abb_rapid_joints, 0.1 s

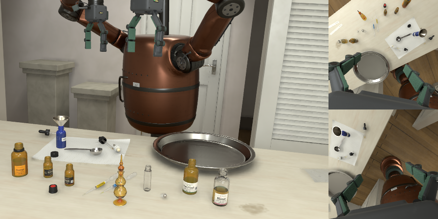R joints 117 34 -68 83 -64 102 -101, 425 77 324, 0 0 -100, 0 -100 0, 138. L joints -14 131 30 87 129 -97 13, 480 535 348, 2 0 -100, 0 -100 0, 137. Torso joints 380. Camera 1019 1365 415, -59 -77 -23, -80 59 6
T_ROB_R: MoveAbsJ [117.4,33.6,-68.3,83.3,-64.3,102.0,-100.5], vmax, fine, tool0;
T_ROB_R: g_MoveTo 138.0;
T_ROB_L: MoveAbsJ [-13.6,131.0,30.1,86.9,129.4,-96.9,13.2], vmax, fine, tool0;
T_ROB_L: g_MoveTo 136.8;
Set_torso [379.5];

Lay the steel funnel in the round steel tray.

T_ROB_R: MoveAbsJ [117.4,33.7,-68.3,83.4,-64.3,102.0,-100.4], vmax, fine, tool0;
T_ROB_L: MoveAbsJ [-9.9,127.2,29.3,97.4,125.4,-88.9,20.6], vmax, fine, tool0;
T_ROB_L: g_MoveTo 98.0;
